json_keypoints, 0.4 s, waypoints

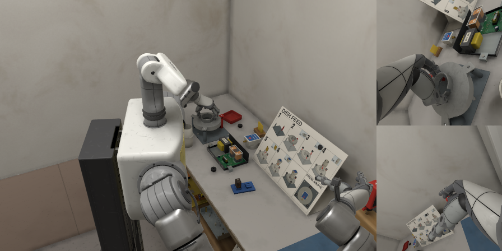R 578 -105 436, -7 97 -24, 99 4 -12, 104, tips 9 -10 133, 25 112 135, 7 113 135, -11 113 131. L 254 779 103, 6 26 -96, -99 14 -2, 61, tips 12 -13 134, 25 -90 135, 7 -89 135, -11 -47 60. Base. Camera 145 -897 1165, 0 83 -55, 100 -3 -4
{"right": {"points": [586.5, -221.1, 464.1, 517.1, -107.2, 442.9, 639.8, -102.3, 428.5], "thumb": [8.8, -10.0, 133.1], "index": [24.9, 112.2, 134.9], "middle": [6.5, 112.7, 135.3], "ring": [-11.4, 113.1, 131.3]}, "left": {"points": [247.4, 748.1, 218.5, 214.4, 785.1, 102.0, 294.2, 773.8, 103.7], "thumb": [12.4, -12.7, 134.1], "index": [24.7, -90.0, 135.4], "middle": [6.9, -89.1, 134.7], "ring": [-11.0, -46.7, 60.3]}, "base": [0.0, 0.0, 0.000]}

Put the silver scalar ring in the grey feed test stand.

{"right": {"points": [586.3, -221.9, 464.0, 516.8, -108.0, 442.9, 639.6, -103.0, 428.6]}, "left": {"points": [247.2, 748.2, 209.9, 220.6, 783.8, 93.6, 286.5, 774.4, 94.7], "thumb": [15.3, -48.3, 126.4], "index": [24.2, -74.9, 133.5], "middle": [6.5, -69.3, 129.0], "ring": [-11.0, -46.8, 60.3]}, "base": [0.6, -0.5, 0.000]}
